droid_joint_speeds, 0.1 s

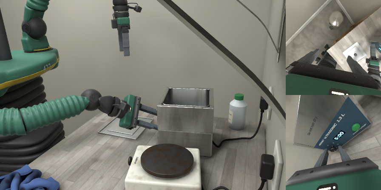R joints 58 129 85 101 23 -35 -96, 672 -90 50, 80 39 -46, -6 -71 -70, 41. L joints -9 22 -6 99 3 59 25, 495 168 263, 0 0 -100, 39 -92 0, 110. Torso joints 737. Camera 769 -898 459, -17 92 -35, 98 17 -5

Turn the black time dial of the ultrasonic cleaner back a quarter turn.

[-0.01, -0.02, -0.01, -0.03, 0.03, 0.03, 0.00, 0.99, 0.00, 0.00, 0.00, 0.00, 0.00, 0.00, 0.00, 0.00, 0.000]
